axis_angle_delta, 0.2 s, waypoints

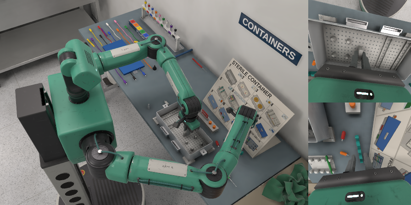R 713 -222 67, 1 0 -100, 93 38 1, 26. L 513 -89 58, 0 0 -100, -21 98 0, 11. Base. Camera 83 -794 1274, 21 60 -77, 94 -34 0

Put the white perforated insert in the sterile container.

right position: 0.0 0.1 0.0; rotation: -1.00 0.02 0.09 0.1
left position: 0.2 0.1 0.2; gripper: 0.0
base: 0.0 0.0 0.0
